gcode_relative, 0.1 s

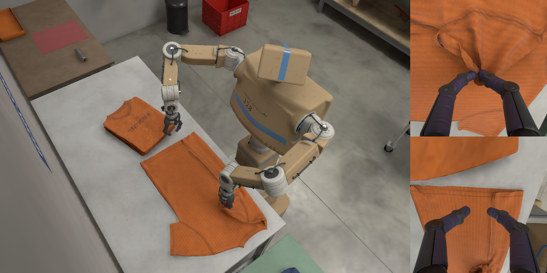R 377 -303 140, 0 0 -100, -100 0 0, 28, tips 0 -23 146, 0 22 147. L 388 162 68, 0 0 -100, 0 100 0, 0, tips 0 7 147, 0 -9 148. Base. Camera 888 606 1558, -36 -45 -82, -80 60 3

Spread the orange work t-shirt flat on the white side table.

T2 G91 G1 X7.4 Y-1.1 Z0.5
